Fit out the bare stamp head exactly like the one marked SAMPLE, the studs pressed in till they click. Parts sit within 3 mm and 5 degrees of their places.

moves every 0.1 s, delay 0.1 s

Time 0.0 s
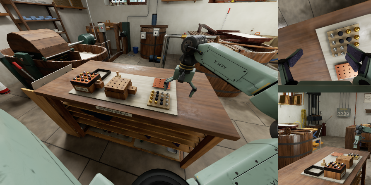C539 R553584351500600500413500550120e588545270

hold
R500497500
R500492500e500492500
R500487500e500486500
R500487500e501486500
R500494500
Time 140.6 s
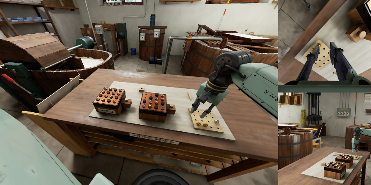C539 R574592321499600500442499582032e594553235

R506537497
R502529499
R500516500
R500506500
hold
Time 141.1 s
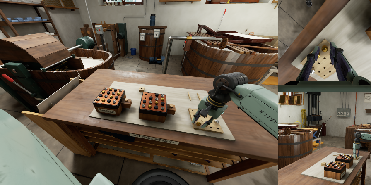C539 R579608318500600500442500582032e596559231

hold
R500500500500500500468
hold
hold
hold
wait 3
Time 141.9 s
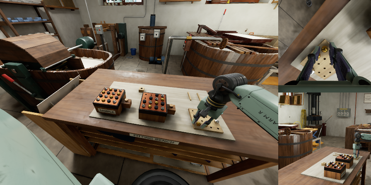C539 R579608318500600500442500582025e596559231

hold
hold
hold
R500498500
R500488500
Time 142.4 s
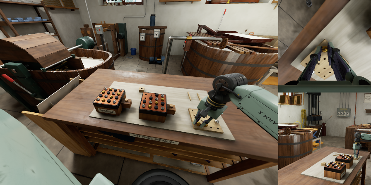C539 R579608318500600500442500582018e596559231

R499476500
R497461501
R493452504
R480458510
R466470516
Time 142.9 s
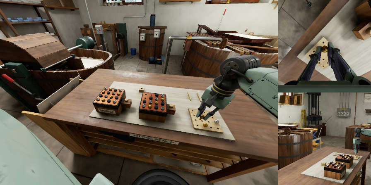C539 R576591320500600500442500582018e594552233

R455480522e492476531
R451486524
R450489524
R449489525e492491543
R449491525e493498547
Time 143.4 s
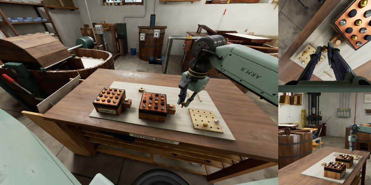C539 R552581331501600500442501582018e590540249

R450495524e490498546
R449497524e488503550
R448499525e483502550
R449502525
R451502524e477499543
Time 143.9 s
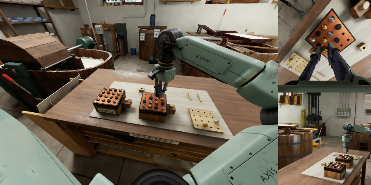C539 R524579344500600499442501582018e582539276

R459502519e481508540
R472502514e487508527
R486501507
hold
hold
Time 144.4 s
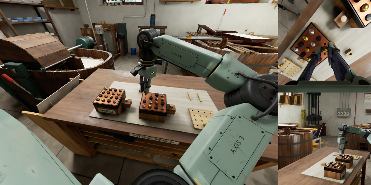C539 R508580351500600500442500582018e573541293

hold
R500509500
R500518500
R501521500
R501518500
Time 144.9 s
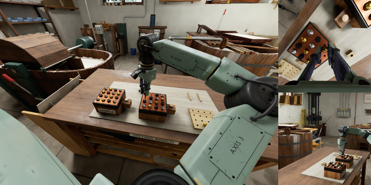C539 R508585351500600500442500582018e574542293

R500516500
R499515500
R500513500
R500510500
R500509500
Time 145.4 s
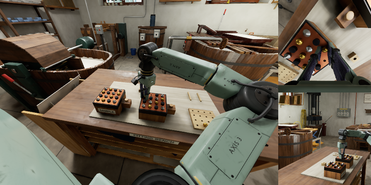C539 R508592352500600501442499582018e576546294

R500508500
R500503500
R500498500
R500497500
hold
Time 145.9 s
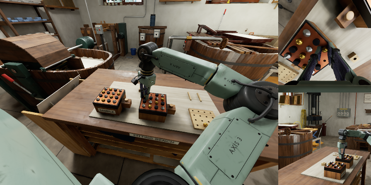C539 R508591351500600500442500582018e576546293

hold
R500497500500500500514
hold
hold
hold
hold
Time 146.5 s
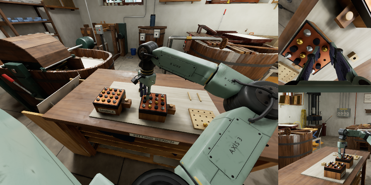C539 R508591352500600500442500582032e575545293

hold
R500495499
R500485500
R505478498
R513478494
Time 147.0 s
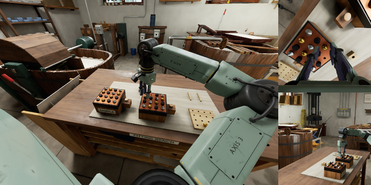C539 R508586351500600500442500582032e575544293

R526483488
R540492482
R548498478
R551500477
R550502478
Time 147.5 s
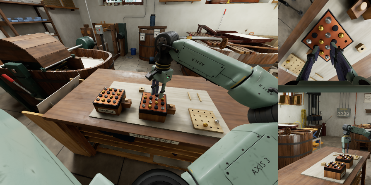C539 R526581343500600501442499582032e583545280

R550503478
R550505478e514504455
R549508478e509497452
R548510477e507501455
R547511479e504500457
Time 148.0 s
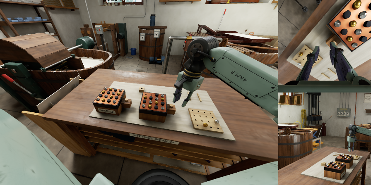C539 R554583332500600501442499582032e593549257

R548512479e502502460
R549512478e503510464
R546515479e500507467
R544519480e497501468
R533525485e499507476
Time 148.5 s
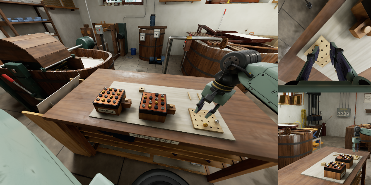C539 R579591320499600500442499582032e594552236

R519535492e503516486
R509538497
R503530499
R500517499
R499507500
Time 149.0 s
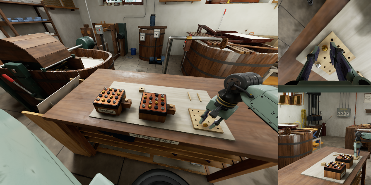C539 R587607317500600500442500582032e595559228

hold
hold
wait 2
R500500500500500500468
hold
hold
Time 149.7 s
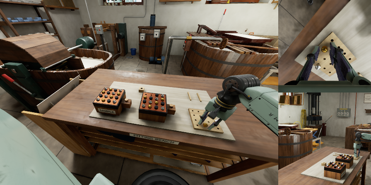C539 R587608317500600500442500582029e596560228

hold
hold
hold
hold
hold
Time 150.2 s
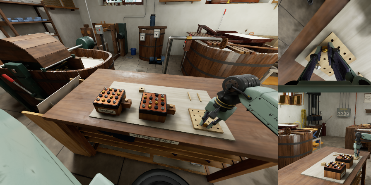C539 R587608317500600500442500582018e596560228

R500498500
R500490500
R500479500
R499465501
R496455503
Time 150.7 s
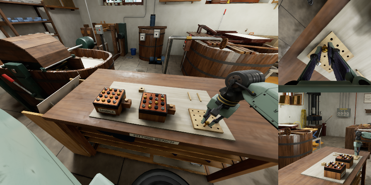C539 R587602317500600500442500582018e595558228

R486459509
R474469515
R464479522
R459486526
R458489527e493482533
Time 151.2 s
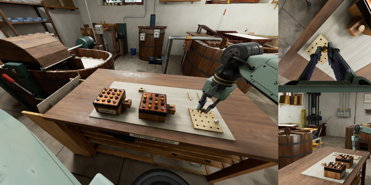C539 R574584324500600500442500582018e593547237

R456490527
R455491527
R456492527e493495541
R457494527e493502544
R455497528
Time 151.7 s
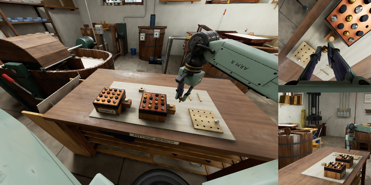C539 R551579339500600500442500582018e588540257

R455500528
R456500527e484500543
R456501527e484508546
R457503527
R465503521
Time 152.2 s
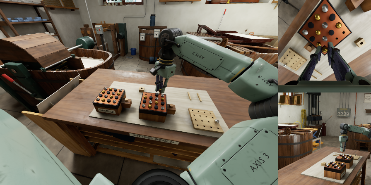C539 R526579353500600500442500582018e580540281

R477501514
R488500507
hold
hold
hold
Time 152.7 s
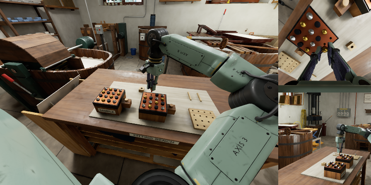C539 R518580358500600500442500582018e574539291

R500509500
R500518500
R501521500
R500518500
R500516500
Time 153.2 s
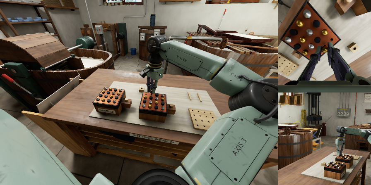C539 R518587358500600500442500582018e575542291

R500515500
R500513500
R500510500
hold
hold
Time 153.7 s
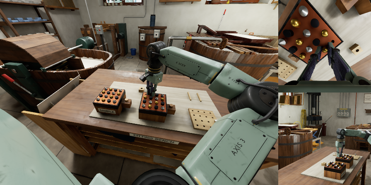C539 R518592359500600501442499582018e577545292

R500503500
R500498500
R500497500
hold
hold
R500497500500500500514
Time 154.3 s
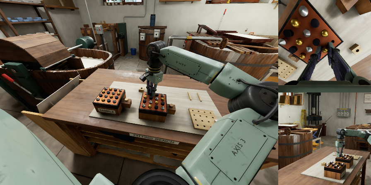C539 R518591358500600500442500582018e577545291

hold
hold
hold
hold
hold
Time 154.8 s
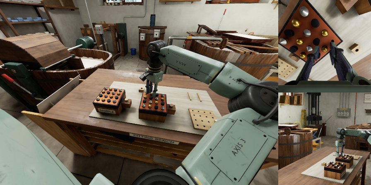C539 R518590358500600501442499582032e576544291

R500495500
R500485500
R504479498
R512478495
R525483490
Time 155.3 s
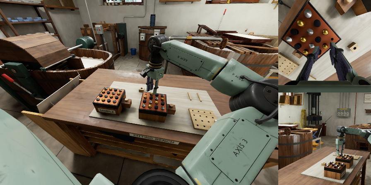C539 R519584358500600500442500582032e576542290

R539491484
R547498480
R549500479
R549501479
R548501479e515507466
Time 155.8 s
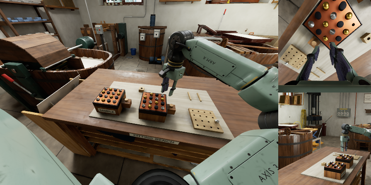C539 R541581349500600501442499582032e585544276

R548503480e513507467
R548505480
R548507479
R548509479e506504467
R549510479e502496465
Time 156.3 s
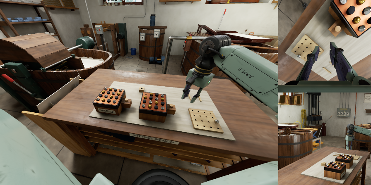C539 R567583338499600501442499582032e593550257

R547510480e502500470
R548511480
R547512480
R544514481e501504479
R541517483e498498480
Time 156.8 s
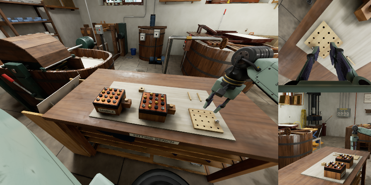C539 R593589327499600500442499582032e595553241

R532525486e500504484
R520537491
R508538497
R502529500
R500515500
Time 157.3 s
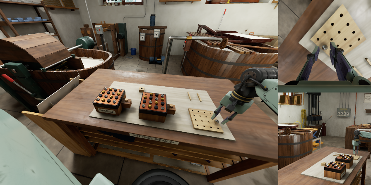C539 R605605322499600500442500582032e596558234

hold
R499501500
hold
R500500500
R500500500500500500468
hold
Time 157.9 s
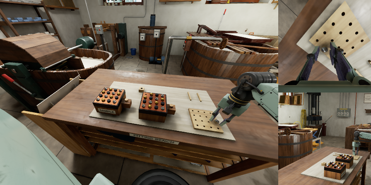C539 R605608322500600500442500582032e596560233

hold
hold
hold
hold
hold
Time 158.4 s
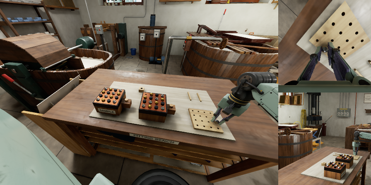C539 R605608322500600500442500582018e596560233

hold
R500495500
R500485500
R500472501
R499459501
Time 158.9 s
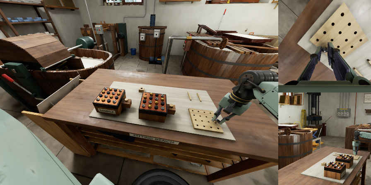C539 R605605322500600500442500582018e596559233

R490456504
R478463508
R467476513
R458485518
R454491519
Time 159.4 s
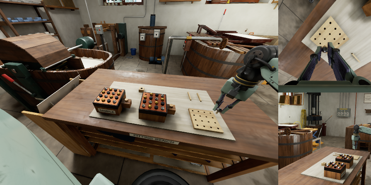C539 R596586326500600500442500582018e593549238

R452492520
R452492519e493486522
R453491519e492485524
R452492520e491486527
R453493519e492490529
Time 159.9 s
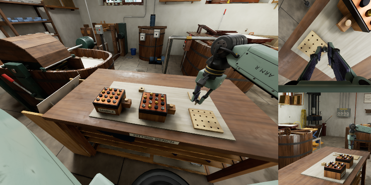C539 R571581336500600500442500582018e590541250

R451495519e495502535
R452496520e494503537
R452498520
R452499519
R451500519e487505540
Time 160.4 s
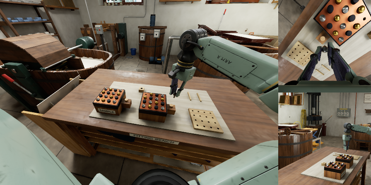C539 R545579346500600500442500582018e585539268

R453501520e485508541
R453503520
R451502520
R458501517e478499532
R469501513e485508527
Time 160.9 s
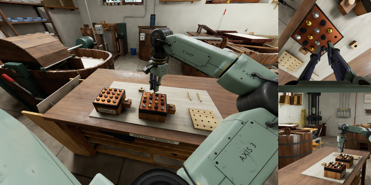C539 R519579356500600500442500582018e575539289

R481501507e492511519
R492500503
hold
hold
hold
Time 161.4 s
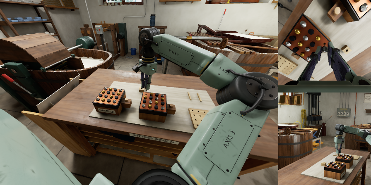C539 R509579360500600500442500582018e570541297

R500510500
R500519500
R500520500
R500517500
R500516500
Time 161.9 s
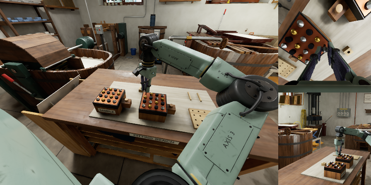C539 R509585360500600500442500582018e571544297

R500516500
R500514500
R500510500
R501509501
R501508501
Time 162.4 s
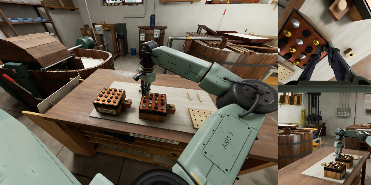C539 R509591360500600501442499582018e573547298

R501503501
R500498501
R500497500
hold
hold
R500497501499500500514
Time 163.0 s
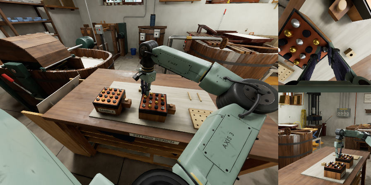C539 R509591360500600501442499582018e573547297

hold
R500498500500500500500
hold
hold
hold
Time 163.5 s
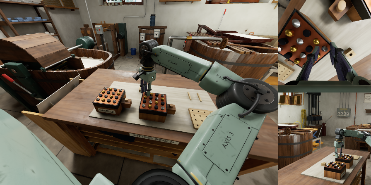C539 R509590360500600500442500582032e573546297

R500495500
R500485500
R502472499
R506460496
R516460489
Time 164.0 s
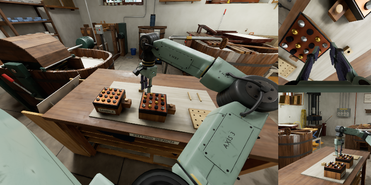C539 R510582359500600500442500582032e572544297

R528468481
R539476476
R541483474
R542486473
R544486471
